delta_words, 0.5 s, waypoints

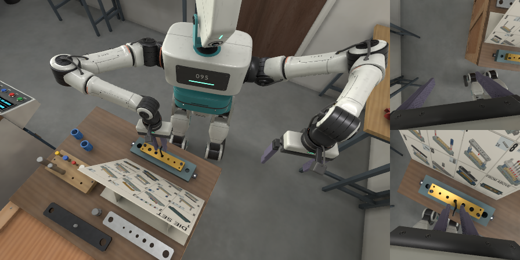R -123 804 345, 6 99 -13, -98 8 16, 30. L 320 612 213, 0 100 0, -98 0 19, 128. Base. Camera 910, 3 88 48, 100 -4 0

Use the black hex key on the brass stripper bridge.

R right 2 down 24 near 4 cw 8 tipright 3 B500500500
